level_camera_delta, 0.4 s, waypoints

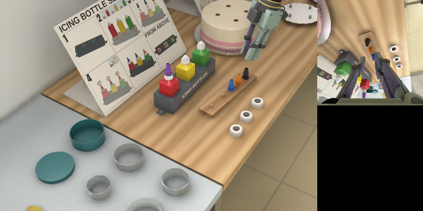R 234 747 1068, -31 94 -16, 45 0 -89, 26. Base. Camera 869, -4 66 75, 100 5 0

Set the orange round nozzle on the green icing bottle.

R483568489500484500500 B500500500
